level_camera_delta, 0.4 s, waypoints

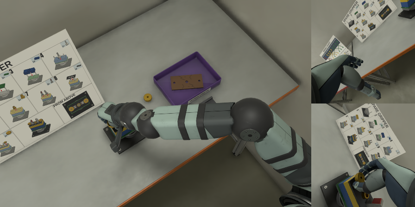R -177 908 389, -2 100 4, -80 -4 60, 28, tips 13 19 104, 18 59 106, 3 60 105, -11 54 102. L -278 868 -21, 0 100 0, 76 0 -65, 81, tips 13 10 103, 18 -89 104, 3 -89 105, -11 -90 102. Base. Camera 1039, -4 89 45, 100 5 0

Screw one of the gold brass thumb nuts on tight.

R500500499500500500506t500497500i500504500m500502500r500509500 L500500500 B500500500
